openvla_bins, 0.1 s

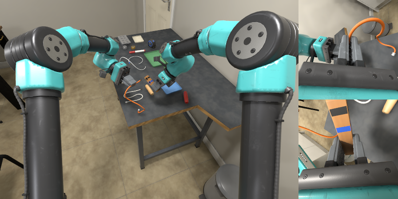R 37 -68 796, -58 54 61, 50 -36 79, 21. L -81 -74 719, 74 64 -18, -40 64 65, 4. Camera 1500, 0 -68 -74

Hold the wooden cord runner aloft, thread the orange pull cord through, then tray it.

126 128 129 128 128 128 1 130 127 129 121 128 122 0
